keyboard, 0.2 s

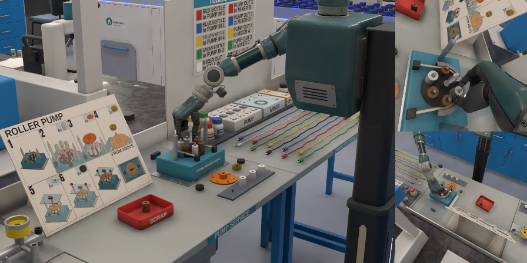R -38 672 1824, 1 100 0, -92 1 -39, 8, tips 15 31 124, 16 63 125, 6 45 65, -10 42 57, -21 41 52. Base. Camera 768, 0 33 94, 100 0 0

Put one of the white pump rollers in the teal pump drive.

> thumb 0 -6 1 index 0 7 2
